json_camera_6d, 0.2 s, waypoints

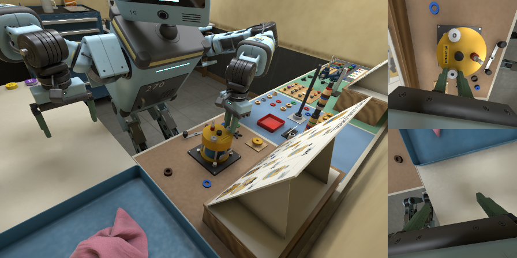R -341 -13 587, -6 79 61, -75 36 -55, 110. L 129 -7 754, -6 79 61, -52 -55 66, 23. Base. Camera 577, 6 -79 -61
{"right": {"position": [-0.341, -0.013, 0.587], "rotation": [0.659, 0.489, -0.572, -0.749, 0.364, -0.553], "gripper": 0.110}, "left": {"position": [0.129, -0.007, 0.754], "rotation": [-0.855, 0.273, -0.442, -0.516, -0.547, 0.660], "gripper": 0.023}, "base": [0.000, 0.000, 0.000]}

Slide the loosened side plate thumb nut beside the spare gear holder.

{"right": {"position": [-0.342, -0.014, 0.587], "rotation": [0.659, 0.488, -0.572, -0.750, 0.364, -0.553], "gripper": 0.110}, "left": {"position": [0.140, -0.021, 0.757], "rotation": [-0.901, 0.219, -0.376, -0.430, -0.572, 0.698], "gripper": 0.013}, "base": [-0.001, 0.000, 0.000]}
